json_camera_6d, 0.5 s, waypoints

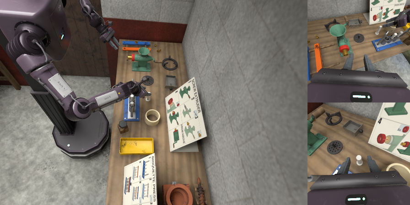R -48 -77 1278, 47 5 88, 61 70 -37, 52. L -262 -401 1320, 57 63 52, -35 77 -54, 31. Base. Camera 1162, 12 -54 -83
{"right": {"position": [-0.048, -0.077, 1.278], "rotation": [0.638, -0.711, -0.296, 0.612, 0.701, -0.366], "gripper": 0.052}, "left": {"position": [-0.262, -0.401, 1.320], "rotation": [0.741, -0.130, -0.659, -0.347, 0.765, -0.542], "gripper": 0.031}, "base": [0.000, 0.000, 0.000]}

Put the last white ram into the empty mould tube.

{"right": {"position": [-0.037, -0.064, 1.321], "rotation": [0.638, -0.711, -0.296, 0.611, 0.701, -0.367], "gripper": 0.052}, "left": {"position": [-0.261, -0.401, 1.320], "rotation": [0.741, -0.130, -0.659, -0.348, 0.765, -0.542], "gripper": 0.031}, "base": [0.000, 0.000, 0.000]}
